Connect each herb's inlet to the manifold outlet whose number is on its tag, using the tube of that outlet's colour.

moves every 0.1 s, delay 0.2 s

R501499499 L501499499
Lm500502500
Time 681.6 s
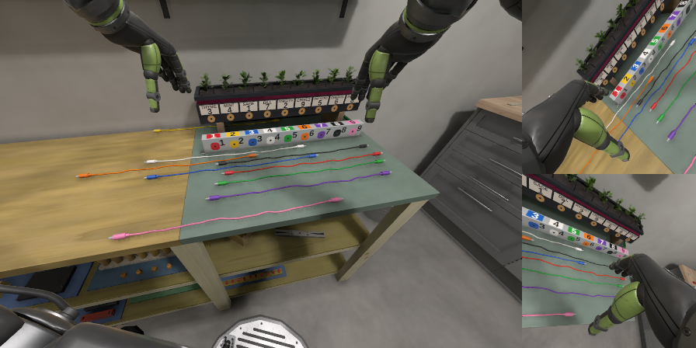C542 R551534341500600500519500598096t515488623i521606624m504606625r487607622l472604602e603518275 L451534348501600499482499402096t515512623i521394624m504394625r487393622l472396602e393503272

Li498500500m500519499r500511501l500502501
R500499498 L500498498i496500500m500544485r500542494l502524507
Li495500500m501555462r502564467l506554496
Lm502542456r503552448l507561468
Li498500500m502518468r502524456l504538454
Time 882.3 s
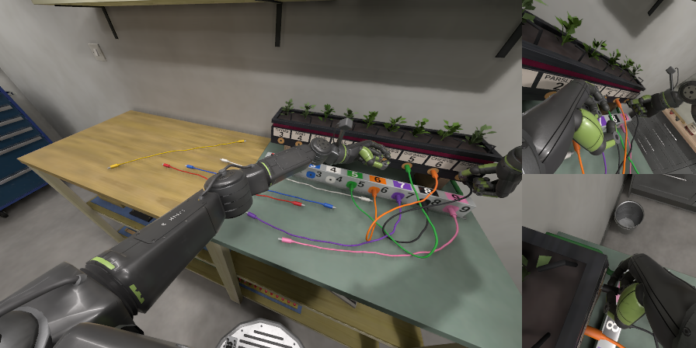C542 R656597351469575558577556469000t513538605i518560609m506545563r489543556l478542551e623566262 L595583354582521447446500416009t518470606i518437607m506456574r490460566l479461560e481573315

R496497510
hold
hold
R497497503t504513493i503485492
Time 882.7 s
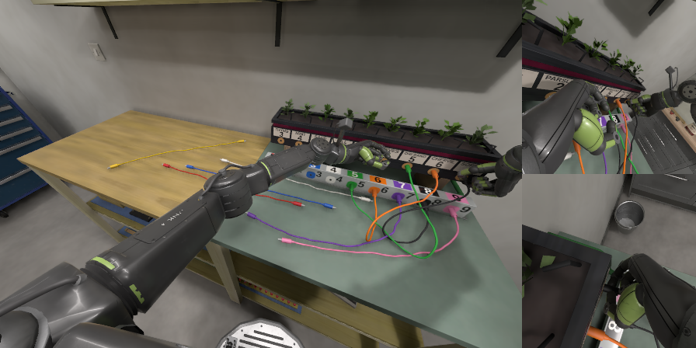C542 R656597351469575559577556469000t513538605i518560609m506545563r489543556l478542551e622566262 L595583354582521447446500416009t518470606i518437607m506456574r490460566l479461560e480573315

R497498498t499500500i500499500
R496498498t500498500i500502500
R496498499t499496501i499504500
Rt501493501i499505499m500499503r500499502l500499501
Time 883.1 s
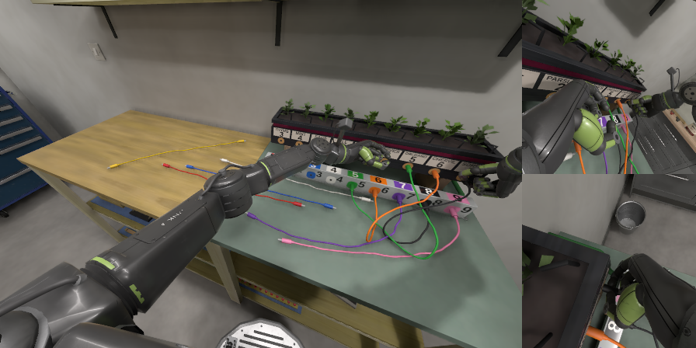C542 R655597350469574559578556471001t513537605i518561609m506545563r489543556l478542551e623567259 L595583353582521447446500416009t518470607i518437607m506456574r490460566l479461560e480573314

R497498499500499500500t503494501m500499507r500498505l501497503
Ri500502498m500499508r500499504l501498506
R499497497t503499500i500499499m500500506r501497504l501498505
R502490491t502500500m500500505r501498504l500500502
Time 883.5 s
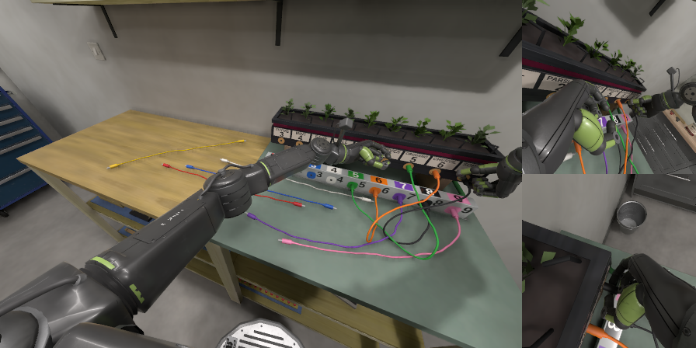C542 R655597350468574559578556471009t515530606i517566608m506543569r490541560l478540554e623567258 L595583353582521447446500416009t518470607i518437607m506456574r490460566l479461560e480573314

R505483484l500500502
R503480476r500500502
R499483471r500500502l501499502
R497490480m500500501l500500502
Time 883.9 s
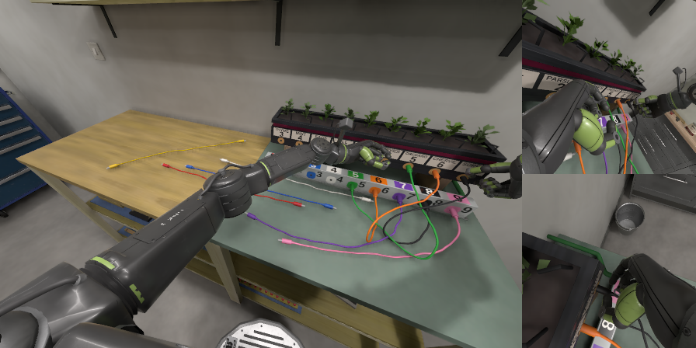C542 R657592344468574559578556471009t517530606i518565608m506543573r491539564l478539557e626565253 L595583353582521447446500416009t518470606i518437607m506456574r490460566l479461560e480573314

R498495493r500501501l500500502
Rr500501501l500500501
hold
hold
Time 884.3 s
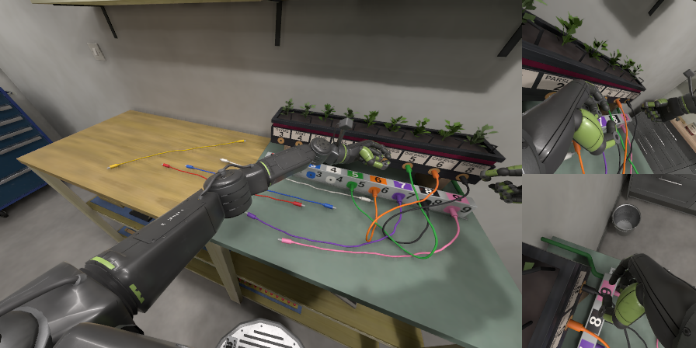C542 R656589339468574559578556471009t517530606i518565608m506543574r491540566l478539559e628565249 L595583353582521447446500416009t518470607i518437607m506456574r490460566l479461560e480573314

hold
hold
Le505504496
hold
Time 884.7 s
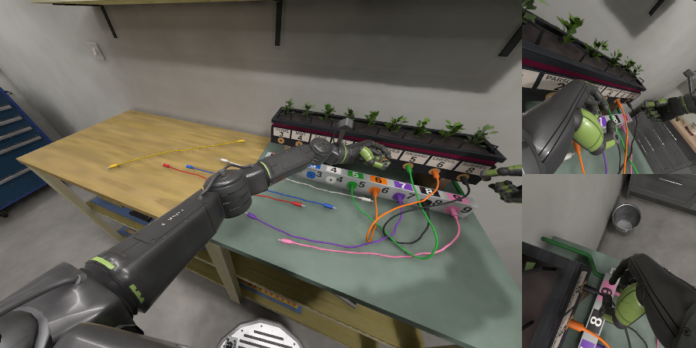C542 R656589339468574559578556471009t517530606i518565608m506543574r491540566l479539559e628565249 L595583353582521447446500416009t518470606i518437607m506456574r490460566l479461560e480573314

Le506507495
R498498497 L496499498
R494492490 L487501497e489513501
R490486485501499500500 L475504496501500501500e472515507
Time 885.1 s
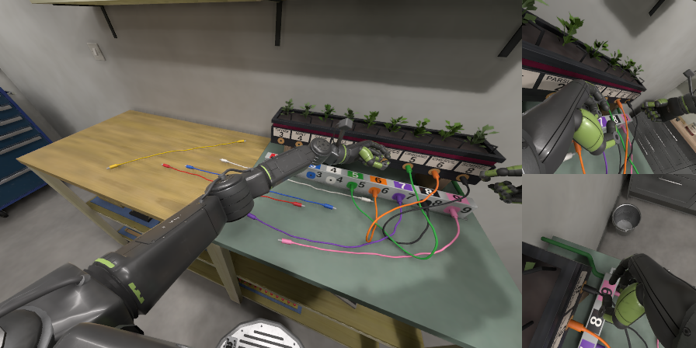C542 R656589339468574559578556471009t517530606i518565608m506543574r491540566l479539559e628565248 L595583353582521447446500416009t518470607i518437607m506456574r490460566l479461560e480576313

R483488488504495500500 L463506495503499506500
R478493493508490500500 L457508493505498511500
R478495498511487500500 L455510493506498515500
R480497499512486500500 L456513492506498517500
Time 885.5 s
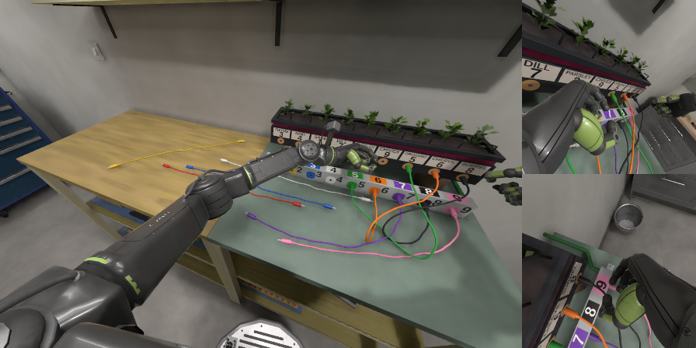C542 R650585334464571561580557481009t517530606i518565608m506543574r491540566l479539559e630565239 L581587351581530450448499415009t518470607i518437607m506456574r490460566l479461560e461578319

R480498500512487500500 L457514493506497517500
R479498501512487500500 L457515493506497517500e467460506
R479498502511486500500 L457514493506498517500e472462502
R480498502511486499500 L458514494507498518500e475470499
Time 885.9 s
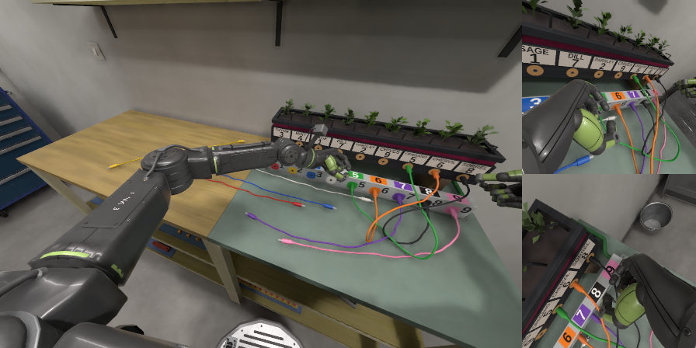C542 R641585335452560564581558508009t517530606i518565608m506543574r491540566l479539559e632564229 L562595349572554457453494412009t518470607i518437607m506456574r490460566l479461560e442561324

R480499502512487499500 L457515494507497518500e476477497
R480499502512487500500 L457515493506497517500e478481496
R479499502512486500500 L458514493506497517500e480481495
R479499503512486500500 L460516494507498517500
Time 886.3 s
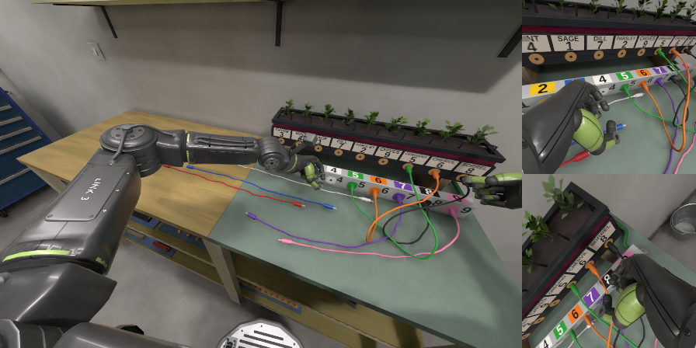C542 R632584336439549562577553534009t517530606i518565608m506543574r491540566l479539559e632562222 L542602347557575466459491409009t518470607i518437607m506456574r490460566l479461560e431550323

R480499503512486499500 L468523495506498516500
R480499503512487499500 L478530496504498512500
R480500503511487500500 L489530498502499507500
R480499503511487500500e500503503 L496524499
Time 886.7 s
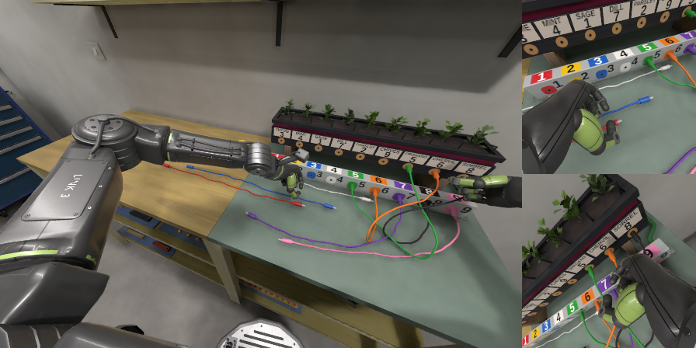C542 R623584338427539556568544559009t517530606i518565608m506543574r491540566l479539559e633562220 L528613345540588475464490407009t518470607i518437607m506456574r490460566l479461560e427547322

R479499504512486499500e499508504 L499513499
R479499503512486499500e499512508
R479500503511486499500e498517509
R479499503512487499500
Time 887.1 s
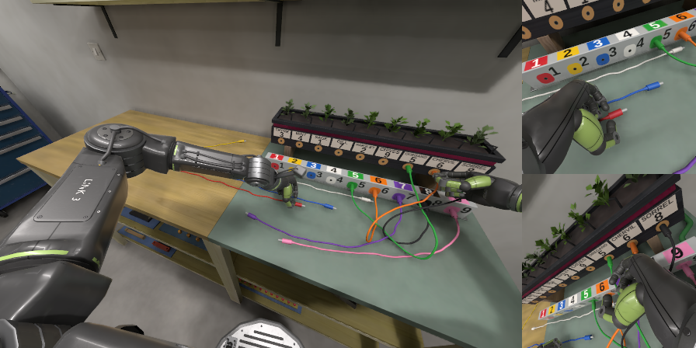C542 R613584339415530543552530580009t517530606i518565608m506543574r491540566l479539559e632565221 L527620345538589475464489407009t518470607i518437607m506456574r490460566l479461560e428551322

R478499503512487499500
R479499504512486499500
R479499504512486500500
R478499503511487500500
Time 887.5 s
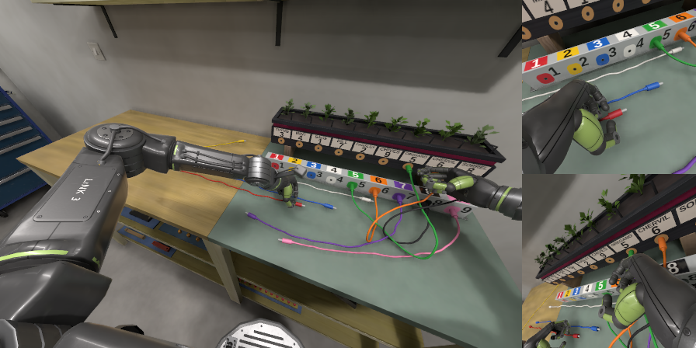C542 R605584340408524532536516592009t517530606i518565608m506543574r491540566l479539559e630575227 L527620345538589475464489407009t518470607i518437607m506456574r490460566l479461560e428551322

R476499503510488499500
R475499504509490499500
R475499504505494500500
R478499503
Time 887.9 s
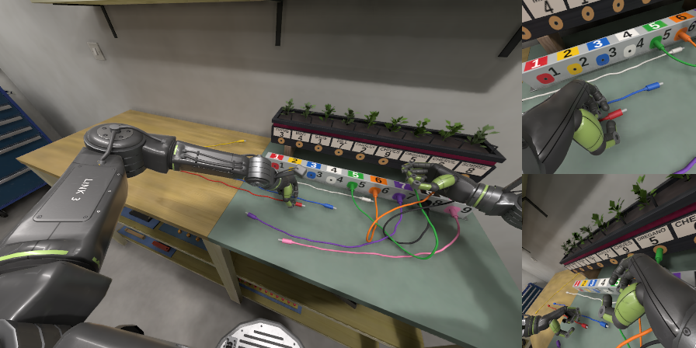C542 R595584341404521518519501598009t517530606i518565608m506543574r491540566l479539559e627584234 L527620345538589475464489407009t518470607i518437607m506456574r490460566l479461560e428551322

R487499501
L499499499
R499499499
hold
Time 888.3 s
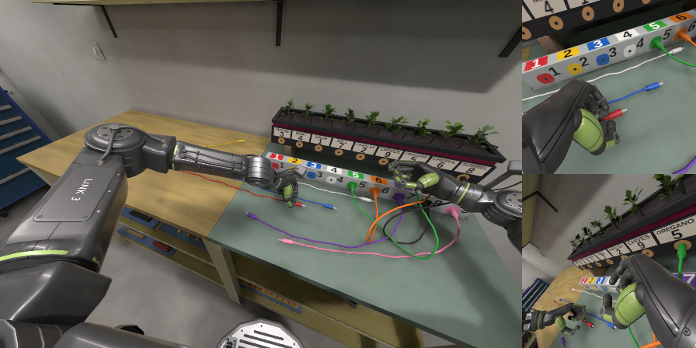C542 R589584342404520517517500598009t517530606i518565608m506543574r491540566l479539559e626586235 L527620345538589475464489407009t518470606i518437607m506456574r490460566l479461560e428551322

hold
hold
L499499500
L499500500
L499500500
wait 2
L502505502500499500500
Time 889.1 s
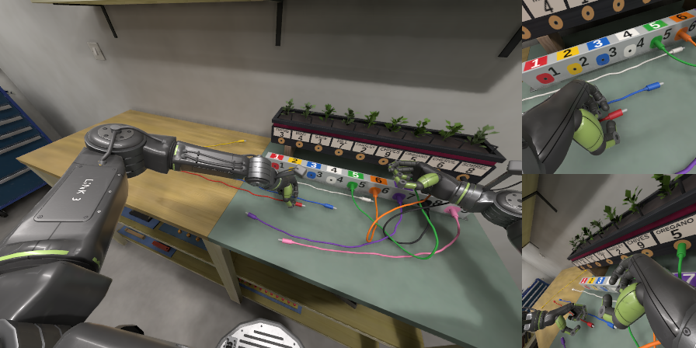C542 R589584342404520517517500598009t517530606i518565608m506543574r491540566l479539559e626586235 L527620345538589475464489407009t518470607i518437607m506456574r490460566l479461560e428551322

L505511504500497500500
L504515503
L501515502501498500500e506508502
L499513500
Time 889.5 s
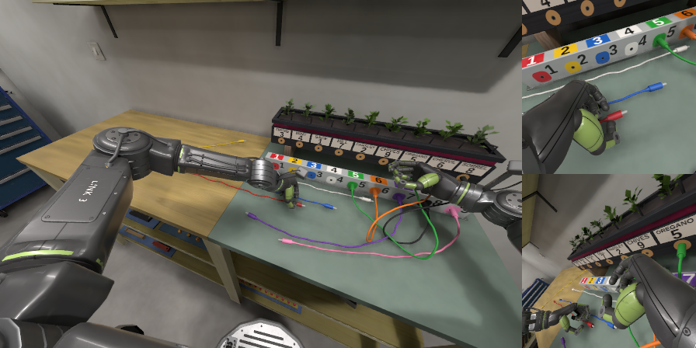C542 R589584342404520517517500598009t517530606i518565608m506543574r491540566l479539559e626586235 L529625347538589476467489406009t518470606i518437607m506456574r490460566l479461560e430554323

L499509499
L499506498i499499501
Li499498502
hold
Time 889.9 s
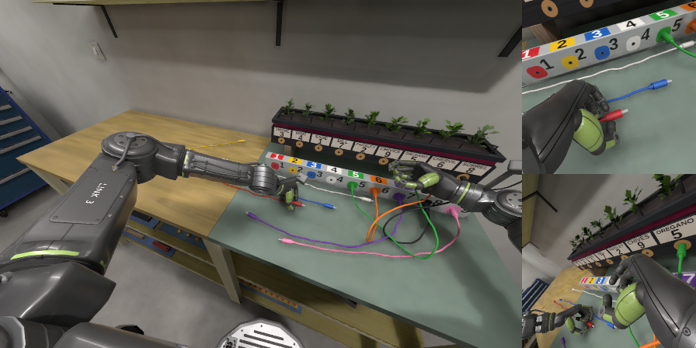C542 R589583342404520517517500598009t517530606i518565608m506543574r491540566l479539559e626586235 L529628347539589478468491406008t518470607i518438606m506456574r490460566l479461560e431556323

Li499497502
Lt500495500i500503502
L499503498i500503501
L499502498i500504501
Lt500497500i501505500
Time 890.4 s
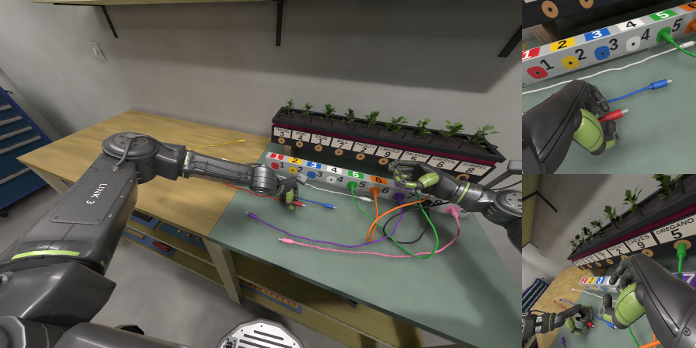C542 R589583342404520517517500598009t517530606i518565608m506543574r491540566l479539559e626586235 L530628348539590478468491406006t518468607i518438608m507456574r490460566l479461560e431556323

L498502497t500502500i500501500
L498501496t500498498i501504498m500500499r500500499l500500499
L499500496t500493496i501508496m500500497r500500497l500500497
Lt501491495i502510495l501500497
